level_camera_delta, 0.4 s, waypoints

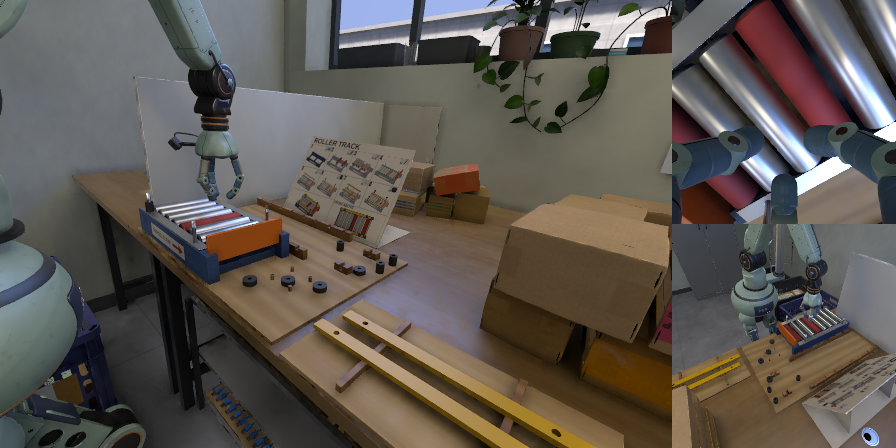R -275 208 744, -1 100 -1, 33 1 94, 30, tips 0 -23 146, 20 11 146, -20 12 147. Base. Camera 1108, 2 34 94, 100 -6 0

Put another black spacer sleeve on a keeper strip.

R644499465500495499500t500500500i500500500m500500500 B500500500
